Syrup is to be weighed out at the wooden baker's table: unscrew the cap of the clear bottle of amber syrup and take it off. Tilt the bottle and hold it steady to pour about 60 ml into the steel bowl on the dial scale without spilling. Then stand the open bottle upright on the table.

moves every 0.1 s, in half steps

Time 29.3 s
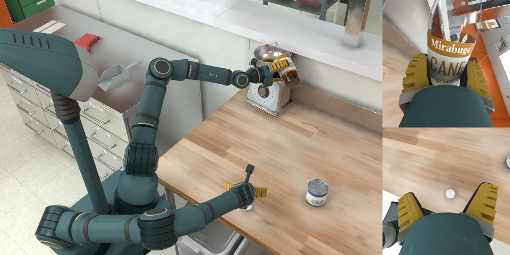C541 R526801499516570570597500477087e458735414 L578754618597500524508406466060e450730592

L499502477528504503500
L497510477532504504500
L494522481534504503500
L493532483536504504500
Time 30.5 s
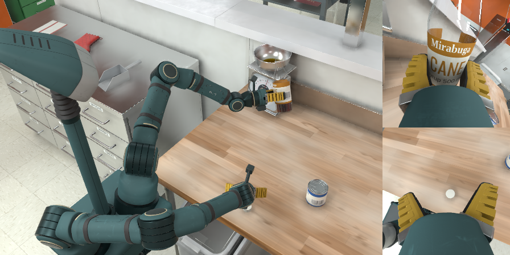C541 R526801499516570570597500477087e458735414 L573781610599498513511459410060e455735593

L491552493535504505500
L491552493535504505500
L491556493535504505500
L492556492535504505500
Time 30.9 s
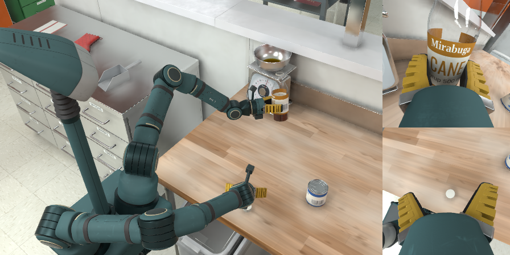C541 R526801498516570570597500477087e458735414 L572792609600499510510484402060e458739594

L492560492530504505500
L493566494523504503500
L495566498513502501500e500556511
L497560499507500501500e496558510
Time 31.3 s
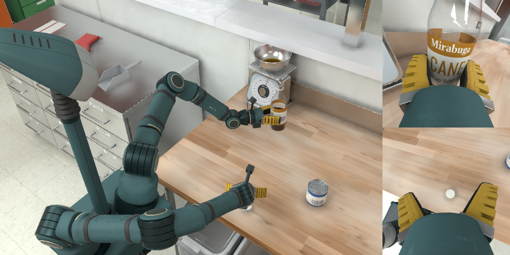C541 R526801499516570570597500477087e458735414 L570807608600500508508499400060e459749595

L499550498
L499534498
L499518498
L498510501
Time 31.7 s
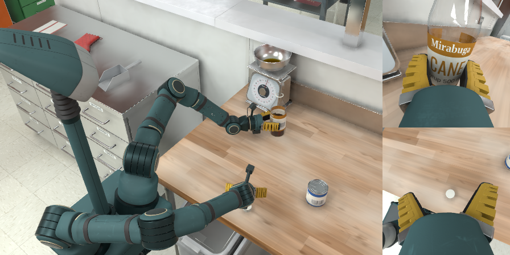C541 R526801499516570570597500477087e458735414 L571814607600500508508500400060e459757596

hold
hold
hold
L498502501502500499530
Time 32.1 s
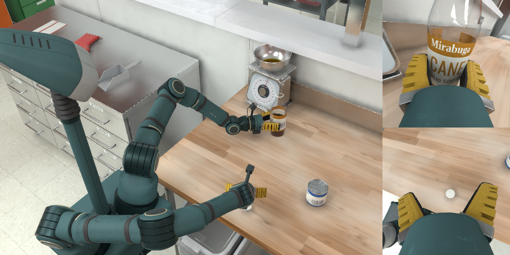C541 R526801498516570570597500477087e458735414 L571814607600500508508500400059e459757596

hold
L500502500500500500500
hold
hold
